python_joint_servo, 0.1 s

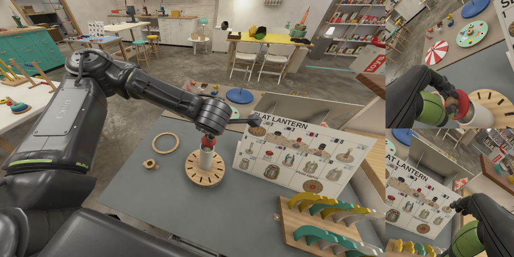R joints -5 101 45 129 92 -93 59, 350 -343 1196, 1 0 -100, 97 -25 1, 96, tips 15 -12 123, 21 106 124, 4 106 125, -13 107 122, -28 104 102. L joints 107 25 -99 124 66 -95 115, 417 54 1044, 2 -1 -100, -96 -27 -2, 9, tips 15 -35 124, 24 -57 125, 6 -61 125, -10 -43 56, -22 -42 51. Torso joints 444. Base. Head 17 46. Camera 98 21 1414, 67 21 -72, 30 -96 0
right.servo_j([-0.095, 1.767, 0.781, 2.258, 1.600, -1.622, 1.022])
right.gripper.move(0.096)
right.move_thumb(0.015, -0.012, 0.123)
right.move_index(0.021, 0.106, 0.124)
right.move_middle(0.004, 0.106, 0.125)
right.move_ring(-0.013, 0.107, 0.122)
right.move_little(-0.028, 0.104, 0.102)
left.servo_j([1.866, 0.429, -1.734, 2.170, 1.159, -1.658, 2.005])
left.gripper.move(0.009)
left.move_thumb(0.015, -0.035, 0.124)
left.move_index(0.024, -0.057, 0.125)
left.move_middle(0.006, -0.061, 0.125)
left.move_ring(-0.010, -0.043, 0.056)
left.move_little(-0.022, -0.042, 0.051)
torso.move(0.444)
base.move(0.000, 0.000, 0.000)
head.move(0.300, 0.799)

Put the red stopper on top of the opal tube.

right.servo_j([-0.096, 1.770, 0.782, 2.259, 1.602, -1.621, 1.025])
left.servo_j([1.851, 0.395, -1.736, 2.174, 1.190, -1.722, 2.109])
left.gripper.move(0.000)
left.move_thumb(0.016, -0.048, 0.120)
left.move_index(0.023, -0.051, 0.123)
left.move_middle(0.006, -0.054, 0.122)
left.move_ring(-0.010, -0.044, 0.056)
head.move(0.298, 0.799)
